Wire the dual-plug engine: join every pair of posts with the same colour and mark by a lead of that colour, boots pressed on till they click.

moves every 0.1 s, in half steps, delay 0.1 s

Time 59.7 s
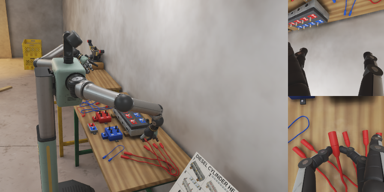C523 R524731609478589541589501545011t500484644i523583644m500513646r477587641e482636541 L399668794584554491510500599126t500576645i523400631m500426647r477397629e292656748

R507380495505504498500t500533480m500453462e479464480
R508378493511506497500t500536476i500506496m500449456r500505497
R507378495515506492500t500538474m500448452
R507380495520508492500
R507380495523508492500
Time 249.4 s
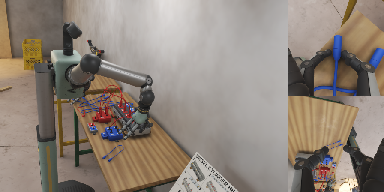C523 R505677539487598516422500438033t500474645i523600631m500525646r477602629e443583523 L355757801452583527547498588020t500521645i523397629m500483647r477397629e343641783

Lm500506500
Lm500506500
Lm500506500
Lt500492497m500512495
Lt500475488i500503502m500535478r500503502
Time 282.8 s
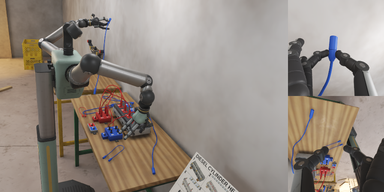C523 R505677539487598516422500438033t500474645i523600631m500525646r477602629e443583523 L425564811594487530512429430010t500506643i523423645m500479645r477422645e301616760

hold
hold
hold
L497500496
hold
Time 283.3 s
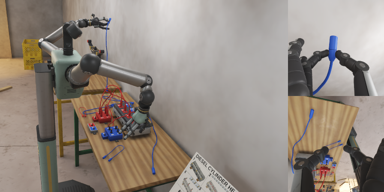C523 R505677539487598516422500438033t500474645i523600631m500525646r477602629e443583523 L425564811594487530512429430010t500506643i523423645m500479645r477422645e301616760

Lt500465474i500499500m500554457
hold
hold
hold
hold
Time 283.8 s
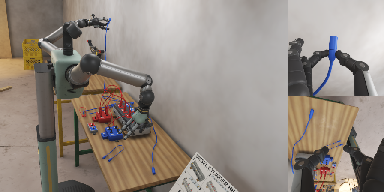C523 R505677539487598516422500438033t500474645i523600631m500525646r477602629e443583523 L425564811594487530512430430010t500506643i523422645m500478645r477422645e301616760

hold
hold
hold
hold
hold
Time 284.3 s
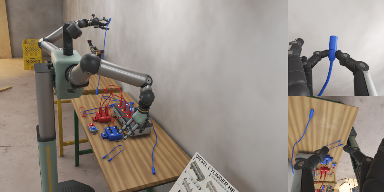C523 R505677539487598516422500438033t500474645i523600631m500525646r477602629e443583523 L425564811594487530512430430010t500506643i523422645m500478645r477422645e301616760

hold
hold
hold
hold
hold
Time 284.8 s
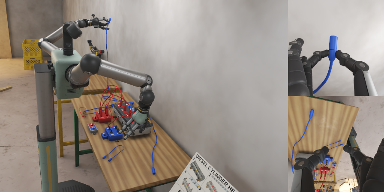C523 R505677539487598516422500438033t500474645i523600631m500525646r477602629e443583523 L425564811594487530513430430010t500506643i523422645m500478645r477422645e301616760

hold
hold
hold
hold
hold
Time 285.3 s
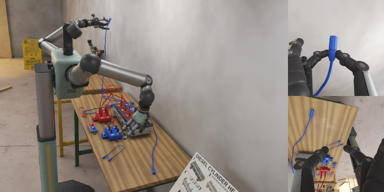C523 R505677539487598516422500438033t500474645i523600631m500525646r477602629e443583523 L425564811594487530512430430010t500506643i523422645m500478645r477422645e301616760

hold
hold
hold
hold
hold
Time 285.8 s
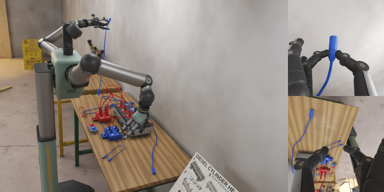C523 R505677539487598516422500438033t500474645i523600631m500525646r477602629e443583523 L425564811594487530512430430010t500506643i523422645m500478645r477422645e301616760

hold
hold
hold
hold
hold
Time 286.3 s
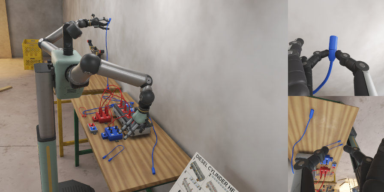C523 R505677539487598516422500438033t500474645i523600631m500525646r477602629e443583523 L425564811594487530512430430010t500506643i523422645m500478645r477422645e301616760

hold
hold
Lt500466475m500554456
hold
hold
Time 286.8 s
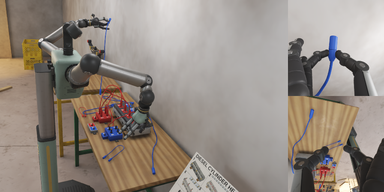C523 R505677539487598516422500438033t500474645i523600631m500525646r477602629e443583523 L425564811594487530512430430010t500506643i523422645m500479645r477422645e301616760

hold
hold
hold
hold
L518492512
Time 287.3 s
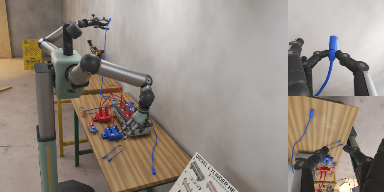C523 R505677539487598516422500438033t500474645i523600631m500525646r477602629e443583523 L425564811594487530512430430010t500506643i523422645m500479645r477422645e301616760

L546482524
L577472534
L596464537500502500500
L595468526497504501500
L583474515e658552573
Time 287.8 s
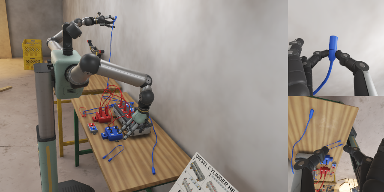C523 R505677539488598516422500438033t500474645i523600631m500525646r477602629e443583523 L440558817595487529512430430010t500506643i523422645m500479645r477422645e318616774

L575472504498502499500e653536550
L586462483499506497500e650512533
L602460466498508499500e641490516
L610464450498508499500e618476504
L606466437498510499500e598472495
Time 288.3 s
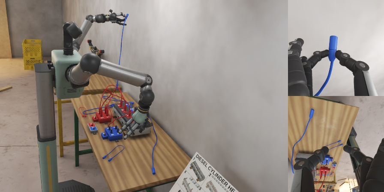C523 R505677540488598516422500438033t500474645i523600631m500525646r477602629e442583523 L465550818596487525508428431010t500506643i523422645m500479645r477422645e359622787

L597472425498510499500e584476491
L585476418498510499500e577480487
L578480410498512499500e579484483
L571482404498512499500e571484481
L568486398498510499500e568482479
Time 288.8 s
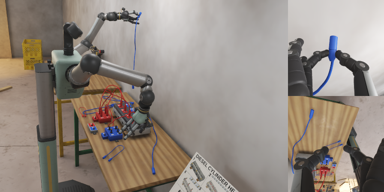C523 R505677539487598516422500438033t500474645i523600631m500525646r477602629e442583523 L492543797598487515501427431010t500506643i523422645m500479645r477422645e383616784

L563486395498510499500e562488477
L557488392498512499500e562488474
L554490390498512499500e561486471
L548492389498510499500e559486470
L545496386499510502500e559486466
